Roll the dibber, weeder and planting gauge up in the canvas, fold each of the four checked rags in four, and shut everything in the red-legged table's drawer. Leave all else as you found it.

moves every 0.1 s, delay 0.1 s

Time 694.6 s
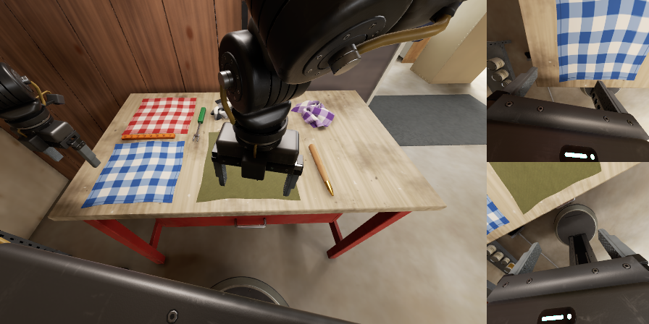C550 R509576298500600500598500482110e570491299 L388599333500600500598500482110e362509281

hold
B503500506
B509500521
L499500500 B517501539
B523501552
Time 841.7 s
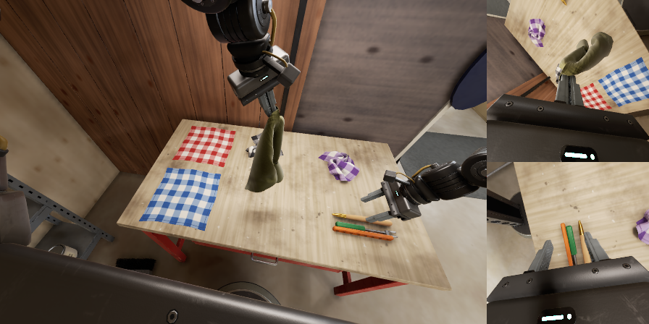C550 R604642317458591507518500598060e656565258 L520567345532593520412537469002e438488320

L499501500506516506500
L499500500505516505500
L499500500505517504500
L500500500505517504500
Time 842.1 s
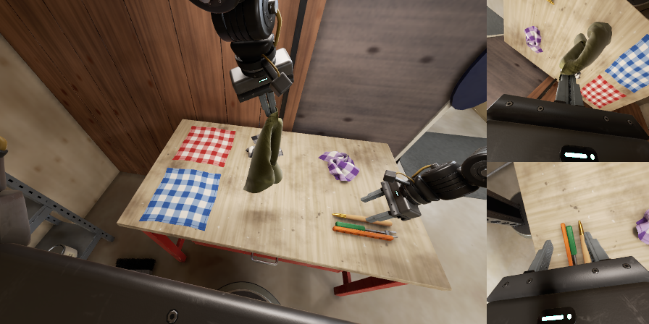C550 R604642318458591507518500598060e656565258 L520567345529593521405531493002e440486318

L500500500505517504500
L500500499505517504500
L500500499506517504500
L500500499506517504500
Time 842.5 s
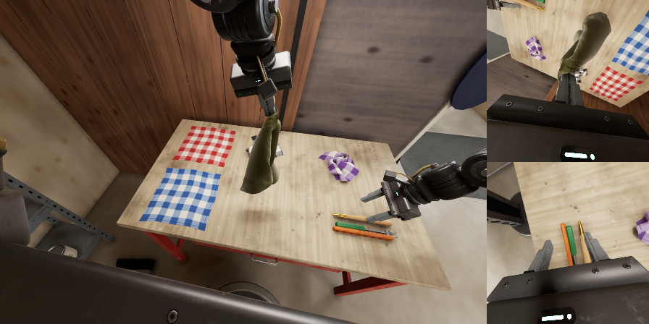C550 R604642317458591507518500598060e657565258 L520567345529594520405525519002e440485317

L500499500505516504500e503494494
L499499500505516505500
L499499500505517505500
L500500500505517504500
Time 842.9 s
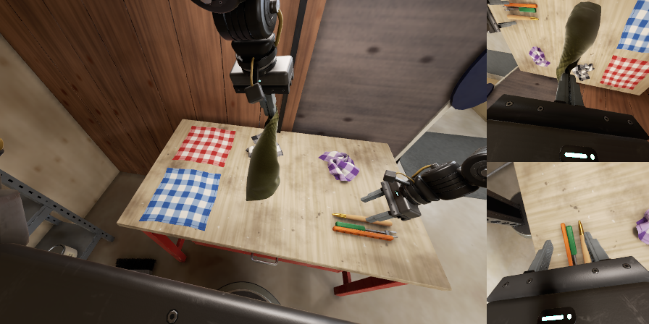C550 R604642317458591507518500598060e657565258 L520567345528594521411517542002e442483315

L500500500505517504500
L500500500505517504500
L500500500505517504500
L500500500505516504500
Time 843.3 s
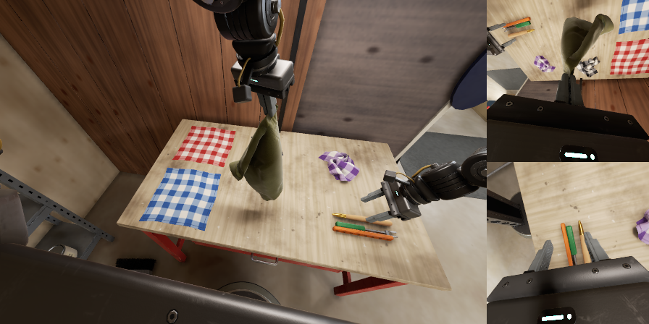C550 R604642317458591507518500598060e657565258 L520567345527594521423508564002e442482314

L499500500505516504500
L499500500505517504500
L500500500505517504500
L500500499505517505500
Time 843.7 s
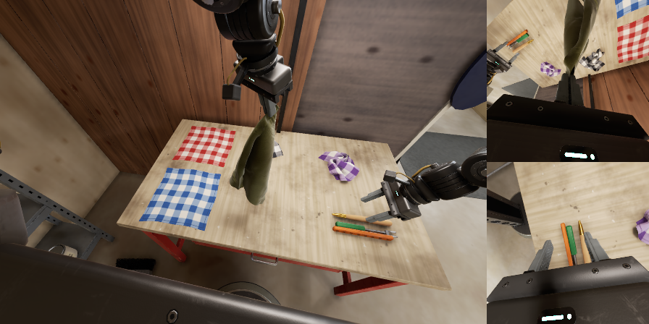C550 R604642318458591507518500598060e656565258 L520567345527594521441499580002e443482314

L500499499505517505500e504494494
L500499500505517504500
L500500500505516504500
L500500500505517504500
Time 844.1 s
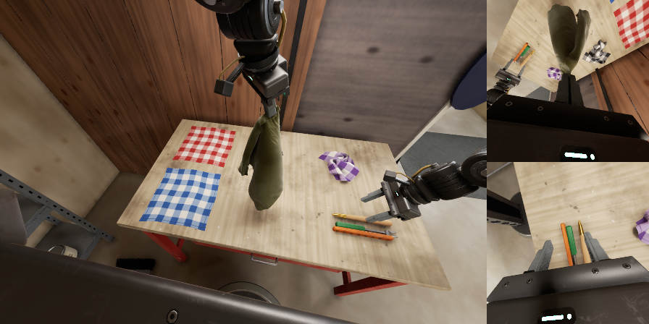C550 R604642318458591507518500598060e656565258 L520567345526594521462490592002e444480312

L499500500505517504500
L499500500504516504500
L499500500504514504500
L500499500504512503500
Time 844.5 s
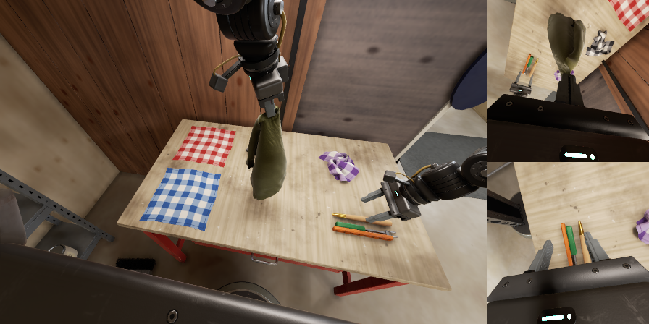C550 R604642317458591507518500598060e657565258 L520567345525594521485482597002e445479311

L500499500503509502500
L500500499501506502500
L500500500500503501500
hold
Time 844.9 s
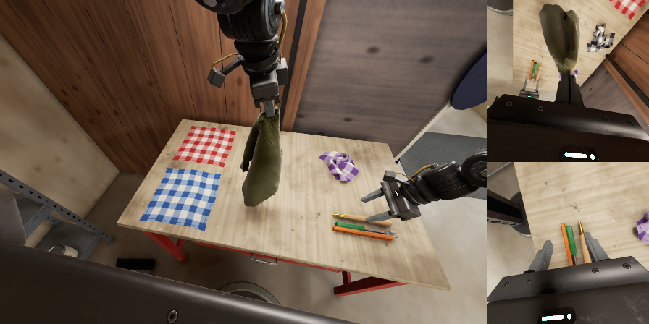C550 R604642318458591507518500598060e656565258 L520567345525594521497479598002e446479310

hold
hold
hold
hold
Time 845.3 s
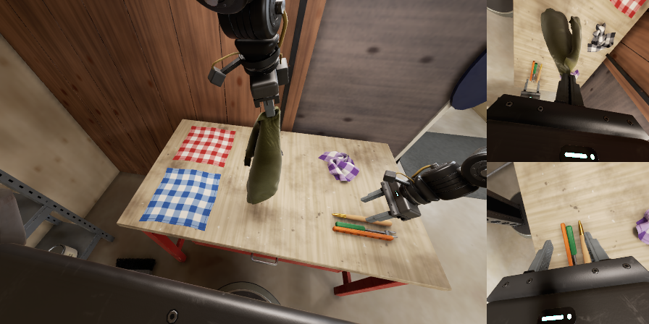C550 R604642317458591507518500598060e656565258 L520567345525594521497479598002e446479310

hold
hold
hold
hold
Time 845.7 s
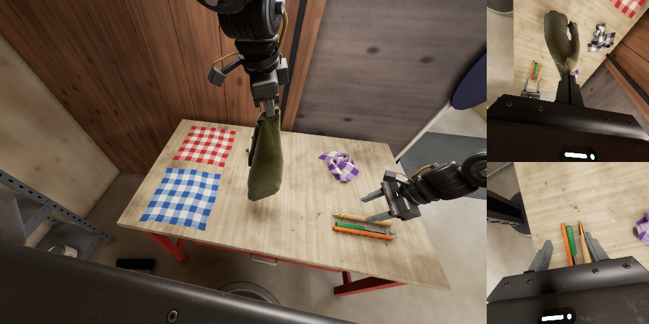C550 R604642317458591507518500598060e656565258 L520567345525594521497479598002e446479310

hold
hold
hold
hold
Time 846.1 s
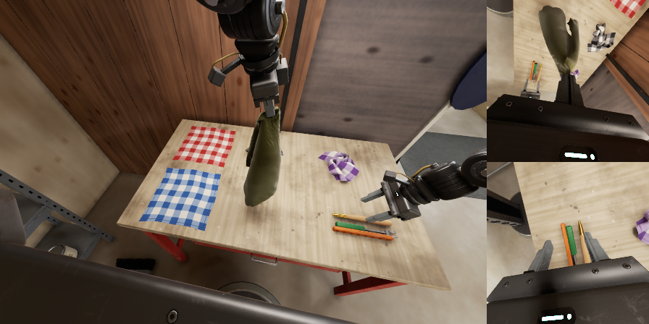C550 R604642317458591507518500598060e656565258 L520567345525594521497479598002e446479311

hold
hold
hold
hold
